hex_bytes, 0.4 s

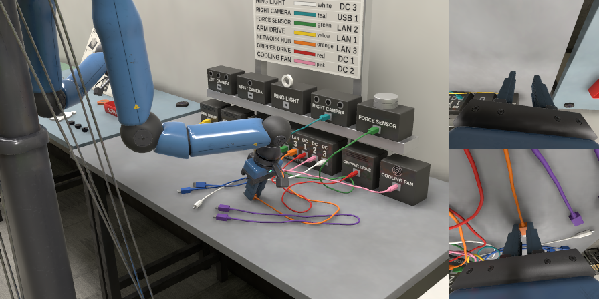R 45 637 1250, -26 91 34, -79 1 -61, 15. L -336 538 1725, 31 94 16, -45 0 89, 34. Base. Camera 654, -2 38 93, 100 5 0

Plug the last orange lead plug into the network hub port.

71F73D76C800800800FFF800800800800800800A2E800800800
